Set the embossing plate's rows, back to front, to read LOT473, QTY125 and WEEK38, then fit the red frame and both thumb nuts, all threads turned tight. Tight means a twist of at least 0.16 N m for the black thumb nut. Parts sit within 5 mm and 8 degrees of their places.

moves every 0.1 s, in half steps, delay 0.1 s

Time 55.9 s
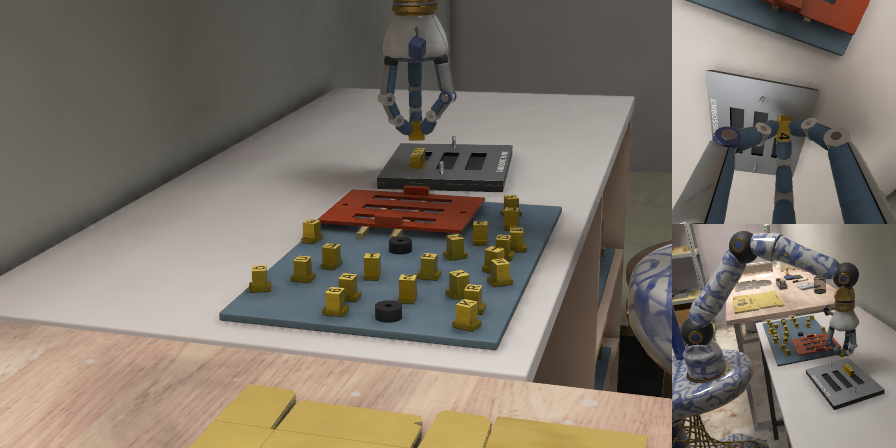C518 R526579609500600499418500557012t500485646i513507646m489506645e574493545

R510516567503522500500
R505520538502512501500
R501518514t500506497i493494496m505497497
R501510506t500505498i495495497m503498498e491506498
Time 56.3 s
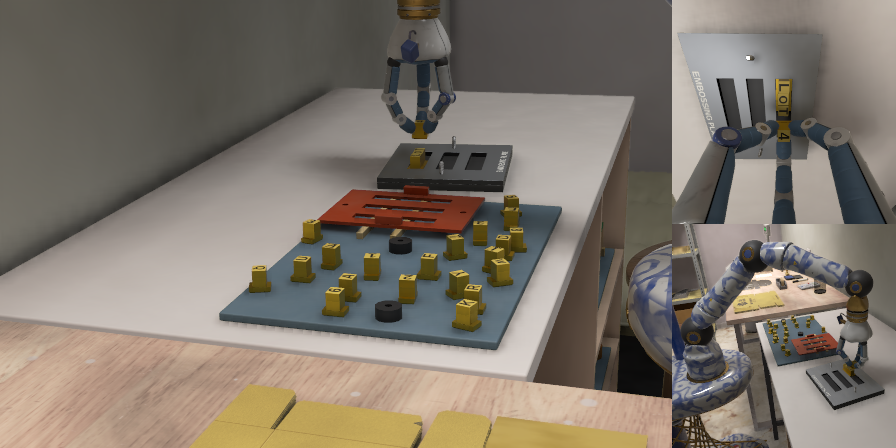C518 R528582621500600500427500568012t500485646i513507646m489506645e571500554

R500506500
hold
hold
hold
hold
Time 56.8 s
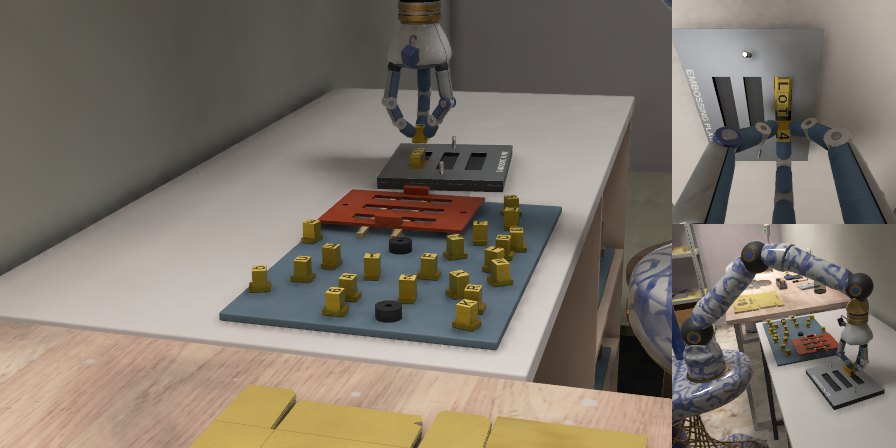C518 R528583621500600500426500568012t500485646i513507646m489506645e569501554

R502506501496500499500
R503516503491500498500
R502522501491502498500
R501522498
